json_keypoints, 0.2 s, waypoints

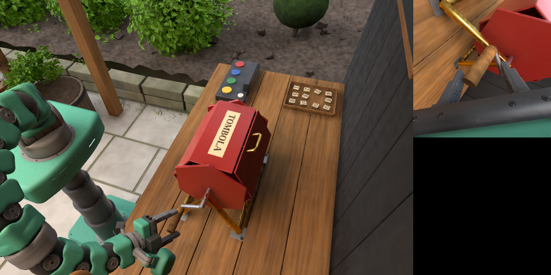R 560 -100 172, 44 80 -41, -23 54 81, 65. Camera 816 -373 963, -27 60 -75, 93 35 -6
{"arm": {"points": [507.1, -195.7, 220.8, 569.4, -122.5, 137.4, 550.2, -76.9, 206.2]}}

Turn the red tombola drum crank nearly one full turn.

{"arm": {"points": [503.3, -195.3, 253.2, 554.2, -117.9, 166.1, 566.1, -85.2, 242.8]}}
